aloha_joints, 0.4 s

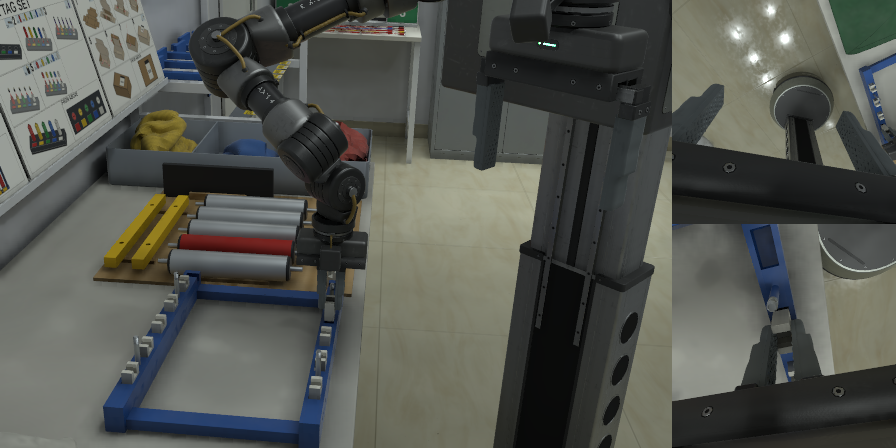R joints 66 30 -115 116 -65 -34 131, 333 -207 79, 0 0 -100, -67 74 0, 15. L joints 129 27 -129 90 -72 34 147, 564 288 491, 0 0 -100, 0 -100 0, 110. Torso joints 915. Base. Camera 1097 598 691, -64 -66 -39, -73 68 3
[2.259, 0.474, -2.246, 1.576, -1.252, 0.600, 2.561, 1.00, 1.157, 0.518, -1.999, 2.022, -1.137, -0.596, 2.287, 0.14, 0.915, 0.000, 0.000, 0.000]

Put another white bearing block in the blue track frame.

[2.260, 0.474, -2.246, 1.576, -1.252, 0.600, 2.561, 1.00, 1.128, 0.518, -1.999, 1.979, -1.103, -0.607, 2.236, 0.00, 0.915, 0.000, 0.000, 0.000]
